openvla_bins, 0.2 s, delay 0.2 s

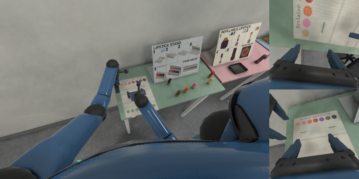R 2 18 847, -17 -23 96, 97 -21 12, 94. L -142 -25 885, -3 56 83, 24 81 -53, 94. Base. Camera 797, 0 -51 -86

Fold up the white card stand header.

128 128 128 128 128 128 255 128 128 128 128 128 128 255 128 128 128
